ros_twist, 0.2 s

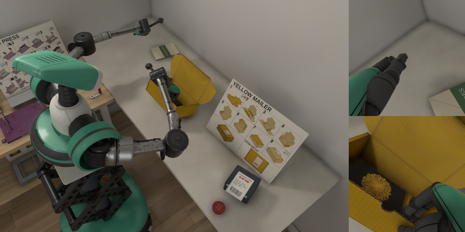R 495 -14 929, -26 0 -97, 97 0 -26, 0, tips 15 41 124, 23 53 126, 6 54 125, -10 42 56, -22 42 51. L 677 450 920, 18 -2 -98, -16 -99 -1, 30, tips 55 -104 75, 27 -143 97, 4 -153 102, -17 -145 98, -39 -120 88. Base. Camera -42 -838 2061, 35 50 -79, 81 -58 -1

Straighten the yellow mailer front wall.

right_twist: {linear: {x: 0.031, y: 0.000, z: 0.026}, angular: {x: -0.01, y: 0.26, z: 0.00}}
right_gripper: {position: 0.000}
right_thumb: {thumb_x: 0.000, thumb_y: 0.000, thumb_z: 0.000}
right_index: {index_x: 0.000, index_y: 0.000, index_z: 0.000}
right_middle: {middle_x: 0.000, middle_y: 0.000, middle_z: 0.000}
right_ring: {ring_x: 0.000, ring_y: 0.000, ring_z: 0.000}
right_little: {little_x: 0.000, little_y: 0.000, little_z: 0.000}
left_twist: {linear: {x: 0.000, y: 0.000, z: 0.000}, angular: {x: 0.00, y: 0.00, z: 0.00}}
left_gripper: {position: 0.029}
left_thumb: {thumb_x: 0.000, thumb_y: 0.000, thumb_z: 0.000}
left_index: {index_x: 0.000, index_y: 0.000, index_z: 0.000}
left_middle: {middle_x: 0.000, middle_y: 0.000, middle_z: 0.000}
left_ring: {ring_x: 0.000, ring_y: 0.000, ring_z: 0.000}
left_little: {little_x: 0.000, little_y: 0.000, little_z: 0.000}
cmd_vel: {linear: {x: 0.000, y: 0.000}, angular: {z: 0.00}}
